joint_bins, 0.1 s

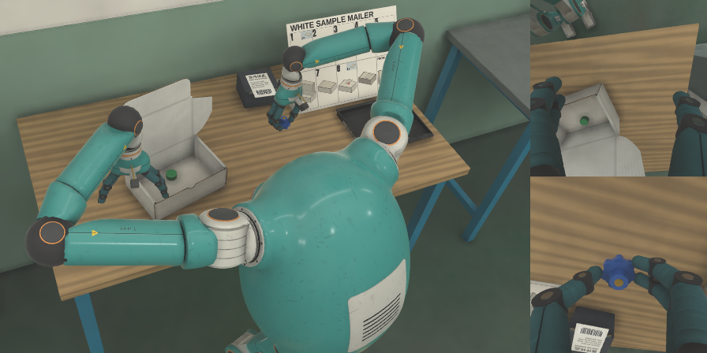R joints 118 82 -108 119 -79 68 146, 420 -269 928, 0 0 -100, 2 100 0, 35, tips 0 -28 145, 12 23 146, -12 25 147. L joints 83 90 -47 129 -73 97 128, 355 278 1021, -1 0 -100, 41 91 0, 126, tips 0 76 146, 12 -74 147, -12 -74 147. Torso joints 451. Base. Camera -476 669 2123, 47 -47 -75, -62 -78 10

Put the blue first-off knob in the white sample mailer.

128 115 132 126 128 127 140 40 128 128 128 128 128 128 128 128 128 128 128 128 128 128 128 128 255 128 128 128 128 128 128 128 128 128 128 128 128 128
